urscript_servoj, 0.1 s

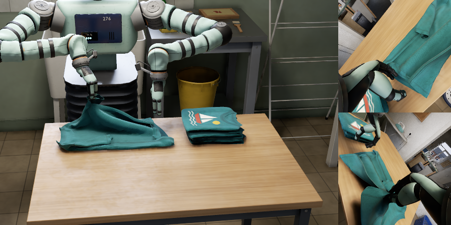R joints 77 47 -71 135 74 -102 111, 384 -33 140, 0 0 -100, 91 42 0, 0, tips 12 37 103, 17 47 105, 3 45 104. L joints 64 70 -65 127 92 -94 101, 403 206 93, -37 0 -93, -93 0 37, 40, tips 13 -14 104, 18 -66 105, 3 -67 105. Torso joints 239. Base. Camera 2079 33 941, -88 12 -46, 12 99 2
servoj([1.3355, 0.8157, -1.2418, 2.3621, 1.2894, -1.7735, 1.9379]) # right
rq_move(255) # right
set_thumb([0.012, 0.037, 0.103]) # right
set_index([0.017, 0.047, 0.105]) # right
set_middle([0.003, 0.045, 0.104]) # right
servoj([1.1243, 1.2302, -1.1317, 2.2171, 1.6132, -1.6428, 1.7635]) # left
rq_move(130) # left
set_thumb([0.013, -0.014, 0.104]) # left
set_index([0.018, -0.066, 0.105]) # left
set_middle([0.003, -0.067, 0.105]) # left
set_torso([0.239])
set_base([0.000, 0.000, 0.0000])

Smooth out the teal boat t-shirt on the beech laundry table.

servoj([1.3352, 0.8162, -1.2414, 2.3622, 1.2892, -1.7727, 1.9374]) # right
set_thumb([0.014, 0.047, 0.098]) # right
set_index([0.017, 0.037, 0.101]) # right
set_middle([0.003, 0.043, 0.103]) # right
servoj([1.1776, 1.1557, -1.1651, 2.1185, 1.7515, -1.6886, 1.7444]) # left
rq_move(137) # left
set_thumb([0.013, -0.018, 0.104]) # left
set_index([0.018, -0.063, 0.105]) # left
set_middle([0.003, -0.065, 0.105]) # left
set_base([0.000, 0.000, -0.0002])
